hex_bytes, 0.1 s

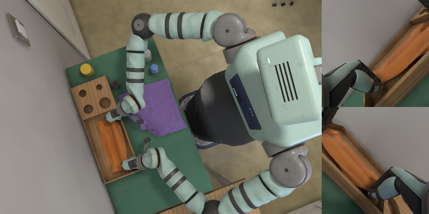R -216 1132 69, -15 99 -6, -92 -16 -35, 0, tips 13 31 105, 14 41 105, 5 38 53. L -154 1135 -127, -23 97 -8, 91 25 34, 0, tips 12 -30 105, 14 -43 105, 5 -38 52. Base. Camera 1165, 0 99 11, 100 0 0

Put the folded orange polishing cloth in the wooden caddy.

7F37E68018BE7F97FEFFF8008008008008008008008008008008347F573F7FD802FFF800800800800800800800800800800800800
